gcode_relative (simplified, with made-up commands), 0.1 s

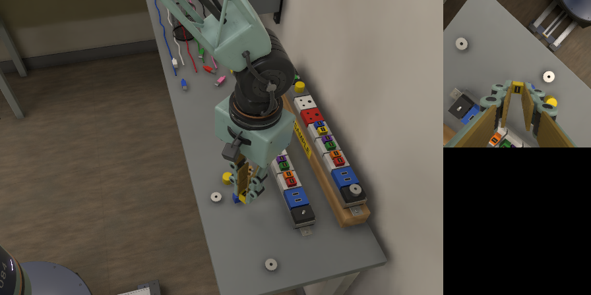R 707 -25 88, -1 -1 -100, -56 83 -1, 18. Base. Camera 532 -459 817, 16 60 -78, 97 -25 1

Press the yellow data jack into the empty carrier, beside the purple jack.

G91 G1 X14.7 Y15.7 Z0.3 A-0.2 B0.0 C7.2 S10.0
